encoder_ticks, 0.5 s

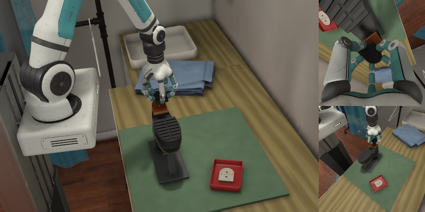R joints -43 28 125 0 27 -53, 364 288 1079, 1 0 -100, -13 99 0, 53, tips 0 -35 145, 28 -8 145, 20 27 145, -21 28 145, -28 -9 146. Torso joints 913. Base. Camera 347 -1036 1988, 1 81 -59, 99 -8 -9
1553,2363,3475,2043,2350,1440,53,0,-35,145,28,-8,145,20,27,145,-21,28,145,-28,-9,146,913,0,0,2048

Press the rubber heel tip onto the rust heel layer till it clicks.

1546,2377,3483,2049,2332,1441,38,0,-9,132,-5,-1,125,-4,-2,124,3,0,125,8,-1,123,913,0,0,2048
